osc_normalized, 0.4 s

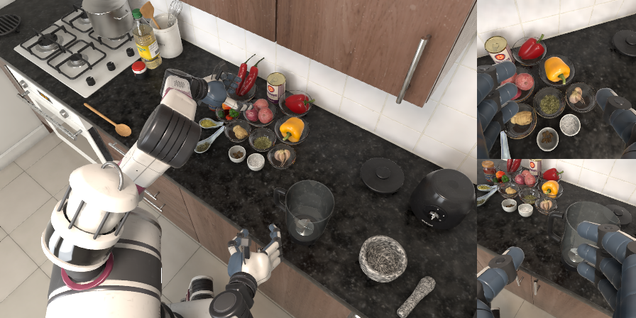R 410 72 310, 36 84 -41, 93 -30 19, 54, tips 0 -43 145, 23 29 147, 0 29 147, -23 29 147. L 414 526 335, 74 31 -59, 35 -93 -4, 80, tips 0 50 146, 23 -47 147, 0 -47 147, -23 -47 147. Camera 368 -301 1175, 1 58 -82, 99 -11 -6

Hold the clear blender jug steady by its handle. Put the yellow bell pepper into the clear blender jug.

[0.044, 0.294, -0.295, 0.176, -0.048, -0.270, 0.38, 0.000, 0.025, 0.002, 0.000, -0.033, 0.000, 0.000, -0.021, 0.000, 0.000, -0.021, 0.000, 0.296, 0.064, -0.342, -0.025, 0.028, 0.281, -0.31, 0.000, 0.070, 0.000, 0.000, -0.045, 0.000, 0.000, -0.045, 0.000, 0.000, -0.045, 0.000]
